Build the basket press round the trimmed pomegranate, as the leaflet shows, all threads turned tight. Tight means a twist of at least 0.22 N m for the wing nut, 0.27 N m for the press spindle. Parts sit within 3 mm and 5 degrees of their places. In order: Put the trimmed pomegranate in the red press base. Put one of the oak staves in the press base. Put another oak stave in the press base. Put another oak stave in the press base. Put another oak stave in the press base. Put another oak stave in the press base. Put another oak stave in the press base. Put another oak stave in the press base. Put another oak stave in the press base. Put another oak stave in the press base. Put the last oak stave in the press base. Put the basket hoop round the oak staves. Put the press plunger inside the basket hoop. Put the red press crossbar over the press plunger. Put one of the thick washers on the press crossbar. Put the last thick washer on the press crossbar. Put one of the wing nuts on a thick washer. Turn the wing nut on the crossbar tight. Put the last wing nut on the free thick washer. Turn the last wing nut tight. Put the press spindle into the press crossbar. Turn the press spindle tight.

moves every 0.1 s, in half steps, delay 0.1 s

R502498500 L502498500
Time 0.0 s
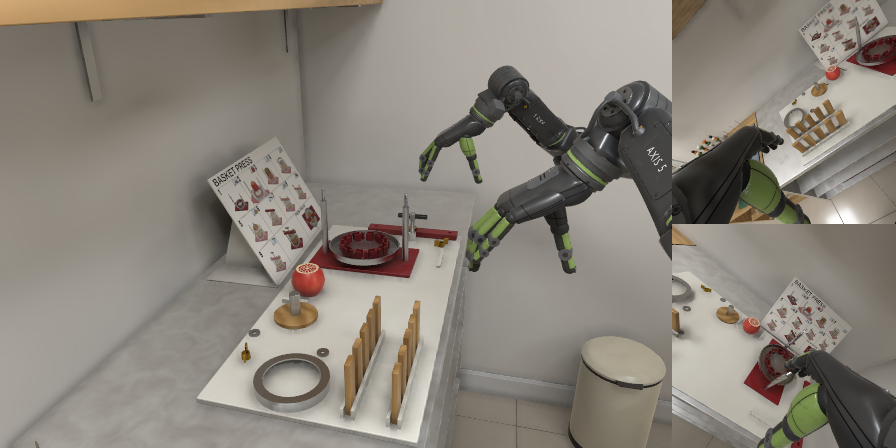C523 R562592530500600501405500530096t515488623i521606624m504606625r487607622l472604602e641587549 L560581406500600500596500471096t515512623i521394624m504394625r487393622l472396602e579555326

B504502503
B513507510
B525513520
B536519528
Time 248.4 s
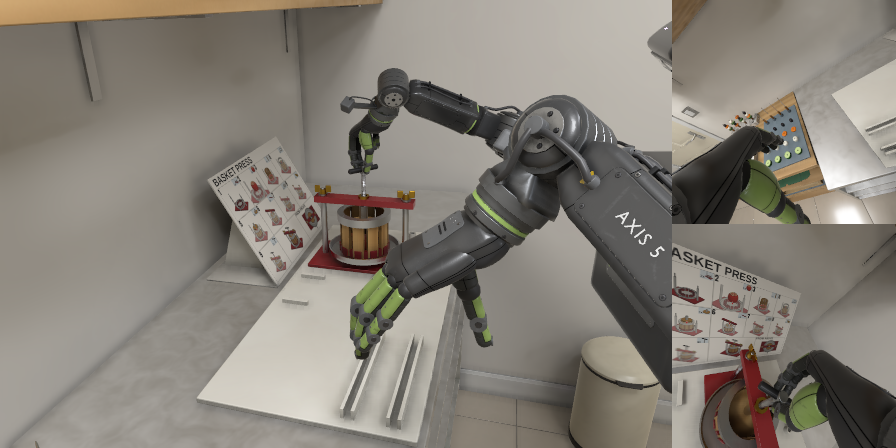C523 R515592556500600500454500589013t514532624i524559625m506559625r490542556l478542551e597572542 L520576359500600501600500491096t515512623i521394624m504394625r487393622l472396602e570560292

R484498499t501484499i500516500m500518499r500499502l500500503
R482498504t501474500i500526500m500526500r500498506l500499503
R478496511500500498500t500480500m500521500r500500505l501498506
R468496523r500499503l500499503
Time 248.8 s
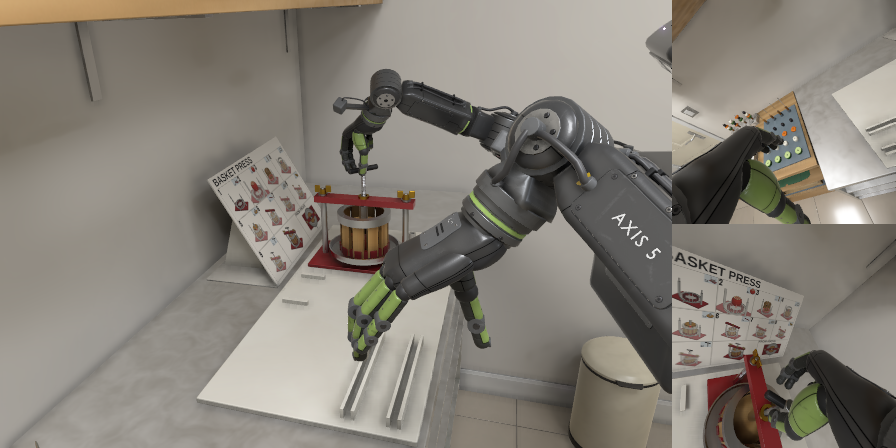C523 R511592556500600500454500589046t515516624i524576625m506578625r490541559l478541553e594572540 L520576359500600501600500491096t515512623i521394624m504394625r487393622l472396602e570560291

R462498536r500500502l500500503
R474498552r500500502l500500502
R490498563502500502500r500500502
R520498559t501505500r500500502
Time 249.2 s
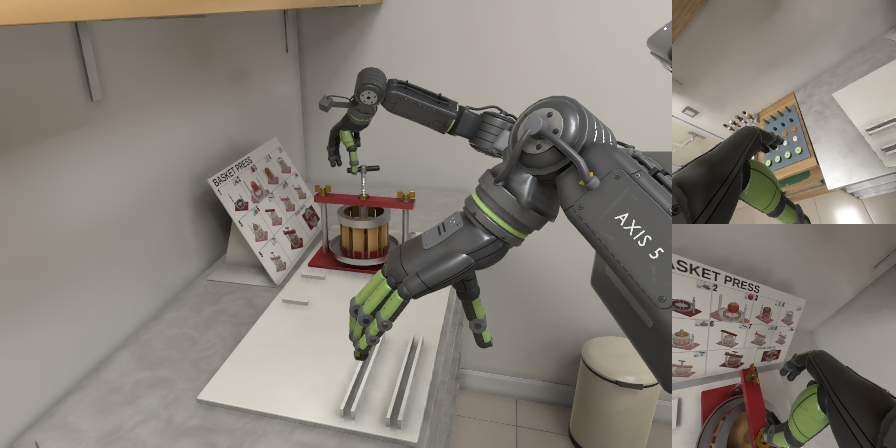C523 R504592563502600499454501589072t515501624i524588625m506588625r490541563l478540558e586571537 L520576359500600501600500491096t515512623i521394624m504394625r487393622l472396602e570560291

R547498544t499506500r500500502l501500501e543500520
R564500516t498506500e560502527
R567500487t496505500r500499501l500499501
R551500457t495501500l500499501
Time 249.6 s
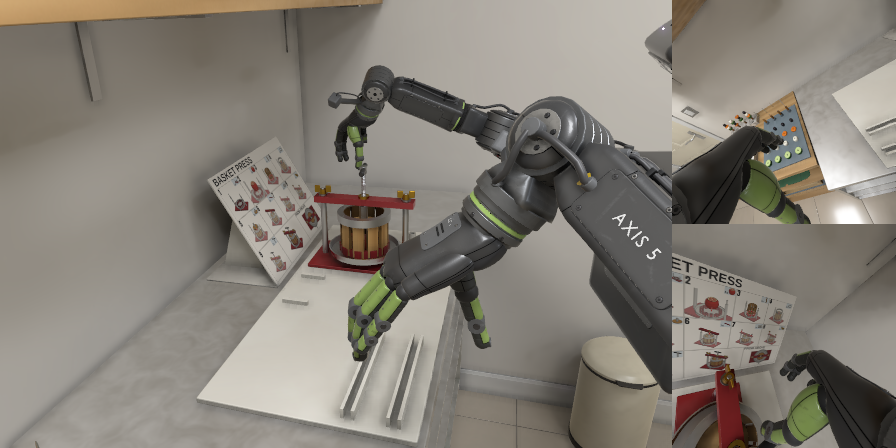C523 R511592572501600500454500589066t519507624i524588625m506588625r490541565l479540559e594571540 L520576359500600501600500491096t515512623i521394624m504394625r487393622l472396602e570560291

R524498438t494498500
R491500434t495494500
R465500446t498492500
R445500470t502491500
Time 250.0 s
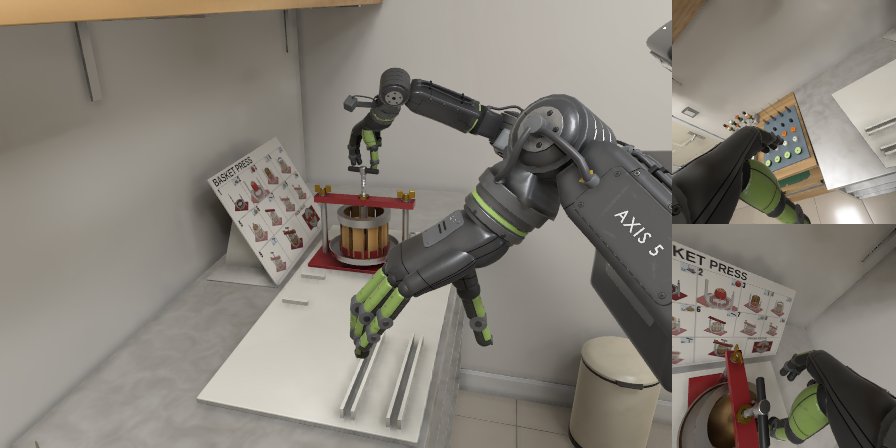C523 R516593562500600501454500589061t511512624i524588625m506588625r490540566l479539560e599572542 L520576360500600501600500491096t515512623i521394624m504394625r487393622l472396602e570560291

R436500498t505492500
R449498529t508496500
R469498551t509501501
R502498563t506504501
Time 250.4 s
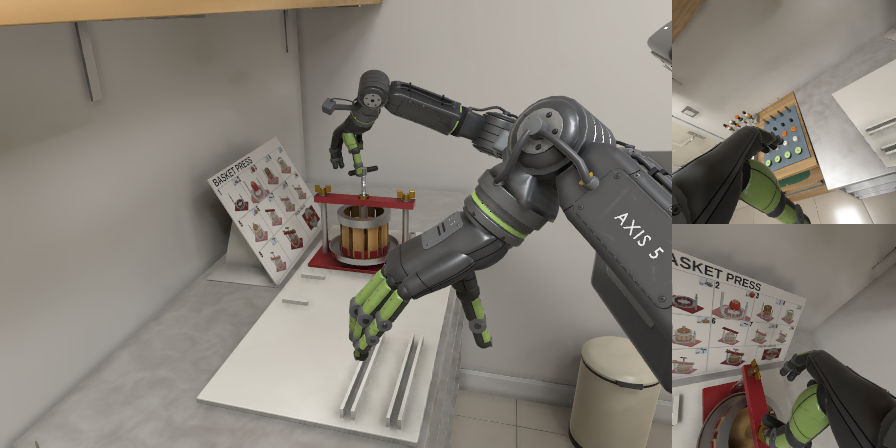C523 R505593561501600500453501588073t511500624i524588625m506588625r490540566l479539560e588571538 L520576359500600501600500491096t515512623i521394624m504394625r487393622l472396602e570560291

R532498557t503506501
R558498535t500508501
R567500507t497508500
R560502476t493505500e557502521
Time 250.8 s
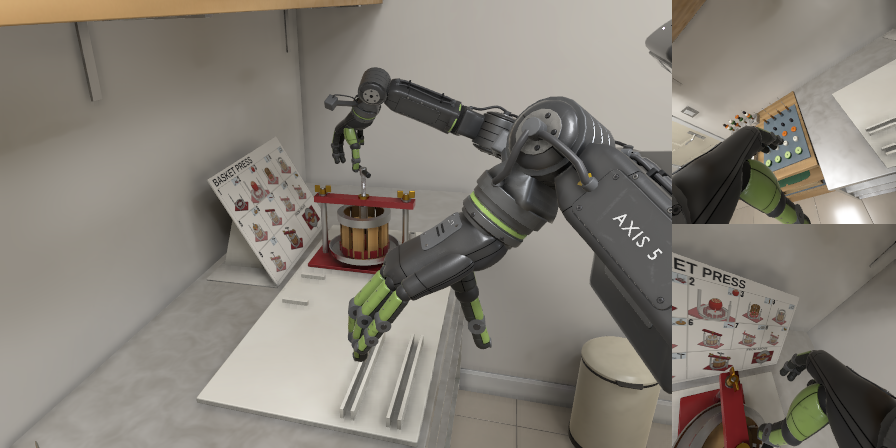C523 R509593572501600500454500589070t522503625i524588625m506588625r490540566l479539560e591571540 L520576359500600501600500491096t515512623i521394624m504394625r487393622l472396602e570560291

R543500451t492501500
R512498436t493497500
R481498436t495494499
R454500454t498492499
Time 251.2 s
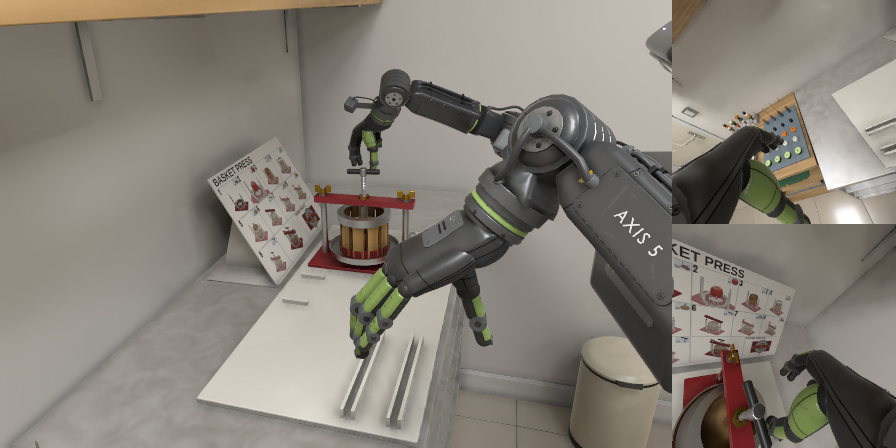C523 R517594565500600501454500589060t514513625i524588625m506588625r490540566l479539560e600572543 L520576360500600501600500491096t515512623i521394624m504394625r487393622l472396602e570560291

R438500478t502491500
R439498510t506492500
R453498538t508498501
R483498556t508502501
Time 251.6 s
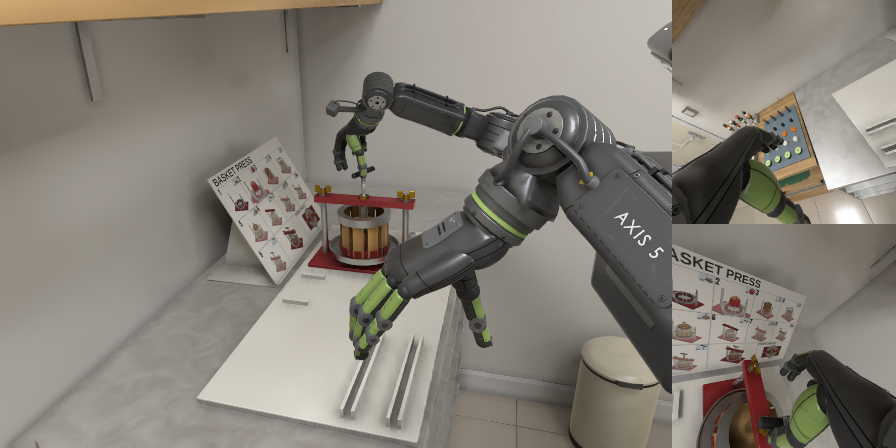C523 R506594560501600500453501589073t509500623i524588625m506588625r490540566l479539560e589571539 L520576359500600501600500491096t515512623i521394624m504394625r487393622l472396602e570560292

R514498562t505504501
R544498548t502507501
R562500526t499508501
R564500495t496507500
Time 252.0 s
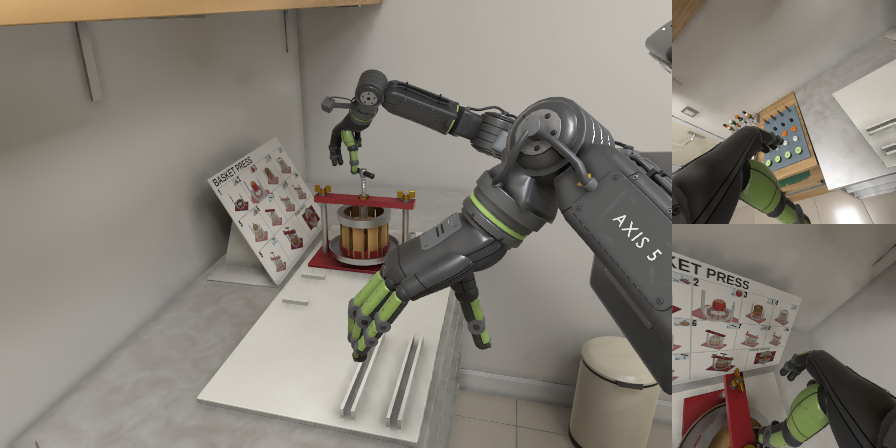C523 R507594571501600500454501589073t521500624i524588625m506588625r490540566l479539560e590571539 L520576359500600501600500491096t515512623i521394624m504394625r487393622l472396602e570560291

R556502466t493504500
R531500443t493500499e526500509
R501500434t493496499e496494499
R468498443t496493499
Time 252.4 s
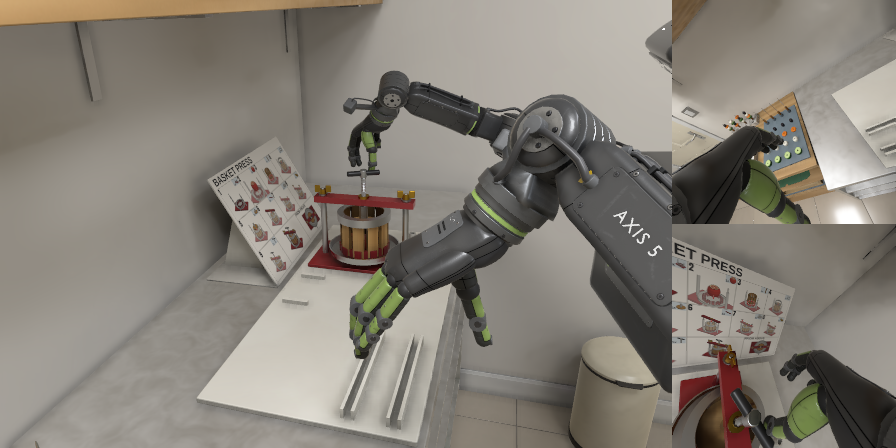C523 R517595567501600501454500589060t516513624i524588625m506588625r490540566l479539560e601573543 L520576360500600501600500491096t515512623i521394624m504394625r487393622l472396602e570560291

R447498460t499492500
R437498490t503492500
R441498522t507495501
R465498548t509499501
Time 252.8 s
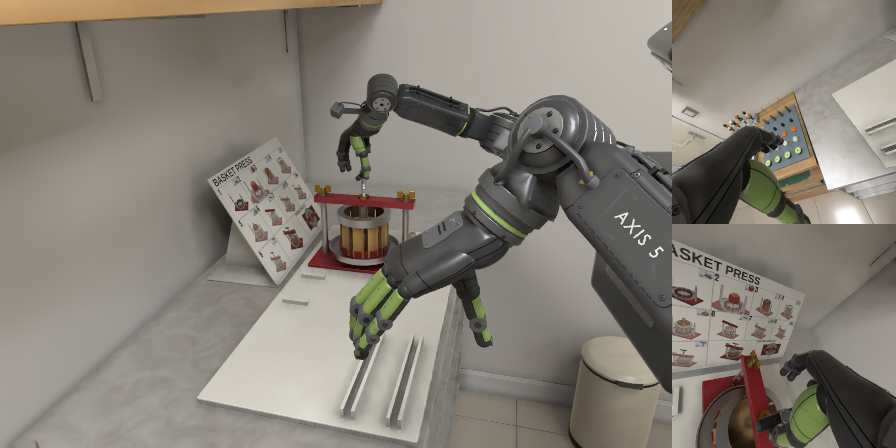C523 R508595559501600500454500589070t507503623i524588625m506588625r490540566l479539560e592572540 L520576359500600501600500491096t515512623i521394624m504394625r487393622l472396602e570560292

R492500561t507502501
R526500558t504505501
R551498543t501507501
R564498514t498508500
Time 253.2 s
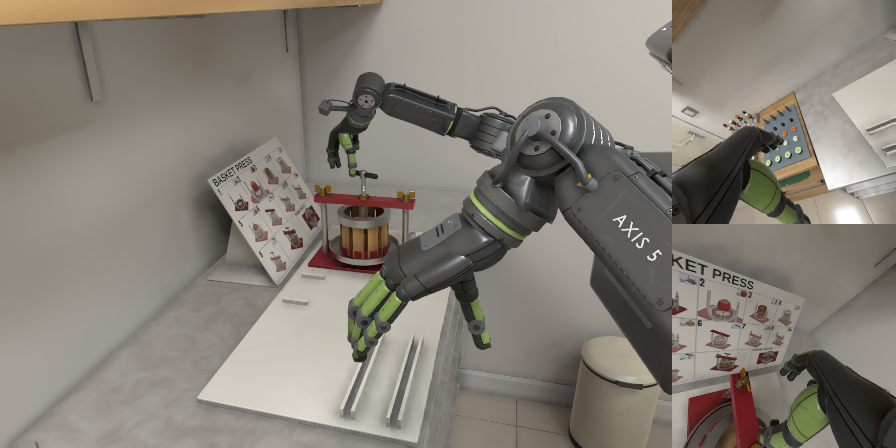C523 R505595570501600500454501589074t519499624i524588625m506588625r490540566l479539560e588571538 L520576359500600501600500491096t515512623i521394624m504394625r487393622l472396602e570560291

R566500485t494507500
R548500456t492503500
R522500438t492498500
R487500435t494494500e485494495
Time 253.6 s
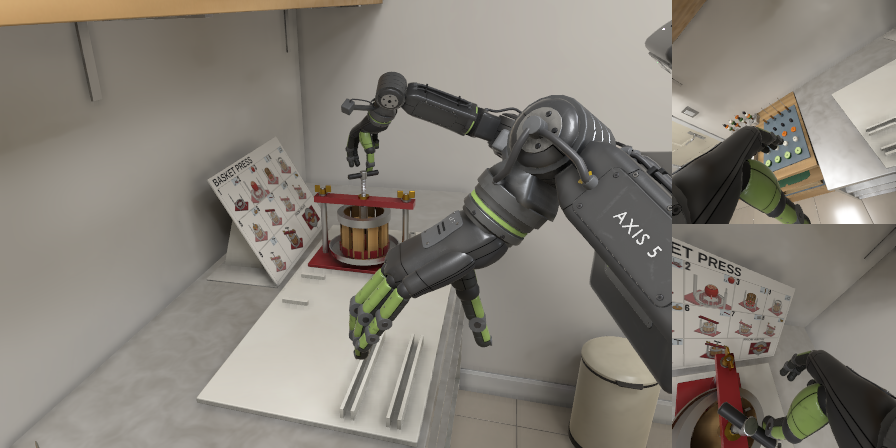C523 R517595568500600501454500589061t518512625i524588625m506588625r490540566l479539560e600573543 L520576360500600501600500491096t515512623i521394624m504394625r487393622l472396602e570560291

R461500447t498492500
R442498473t501491500
R437500502t505493500
R449498533t507497500
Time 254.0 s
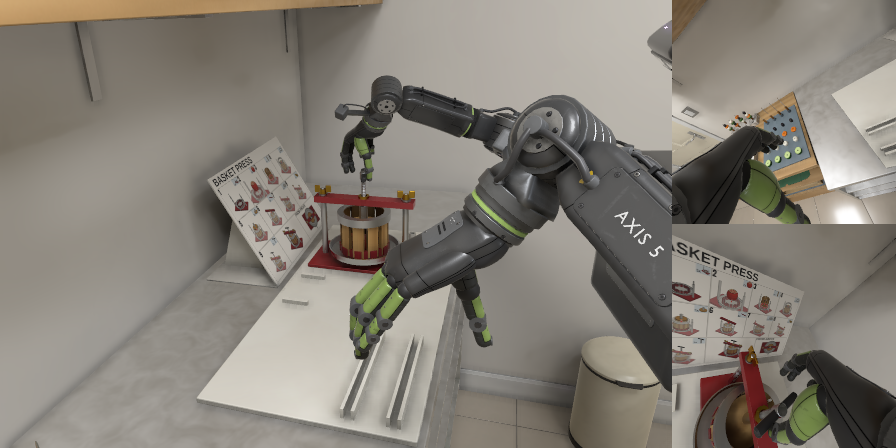C523 R511596559501600500454500589068t508505624i524588625m506588625r490540566l479539560e594572541 L520576359500600501600500491096t515512623i521394624m504394625r487393622l472396602e570560291

R472496555t508502500
R506496560t506505500
R535498554t503506500
R557498531t499506500
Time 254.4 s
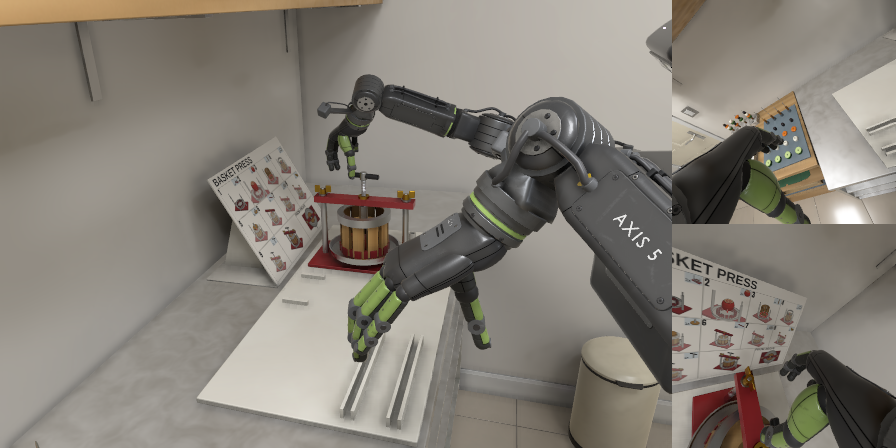C523 R504596568501600500453501589073t518501624i524588625m506588625r490540566l479539560e588572538 L520576359500600501600500491096t515512623i521394624m504394625r487393622l472396602e570560291

R568500505
R560500474t494503501
R541500449t493500500
R507500435t493497500
